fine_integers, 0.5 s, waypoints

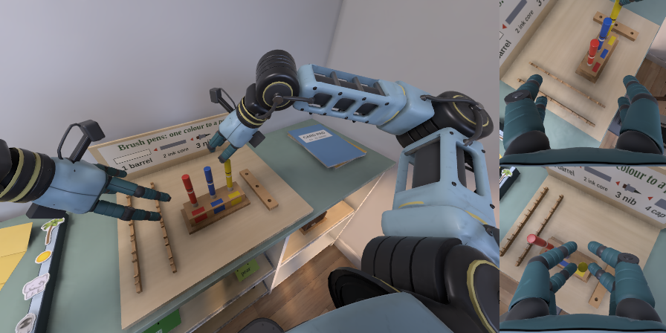R 464 -165 209, 50 29 -81, 50 -86 0, 14, tips 19 -15 131, 19 15 131, -19 16 131, -19 -17 131. L 421 37 209, 29 -49 -82, -86 -51 0, 112, tips 18 65 131, 19 -65 131, -19 -65 131, -19 65 131. Base. Camera 125 -44 469, 64 -38 -67, -51 -86 0
46405,-16491,20939,-27493,-7404,-8792,1393,1868,-1525,13123,1857,1489,13136,-1857,1605,13101,-1857,-1671,13088,42128,3685,20948,23819,-13604,7453,11170,1846,6492,13119,1857,-6470,13104,-1857,-6478,13107,-1857,6474,13104,0,0,0

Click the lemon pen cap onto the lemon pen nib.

46324,-16482,19912,-27491,-7410,-8789,0,1868,-575,13127,1857,405,13141,-1857,696,13102,-1857,-903,13088,42140,3678,20943,23818,-13602,7456,11170,1850,6492,13117,1857,-6477,13098,-1857,-6486,13100,-1857,6478,13099,3,-3,-2
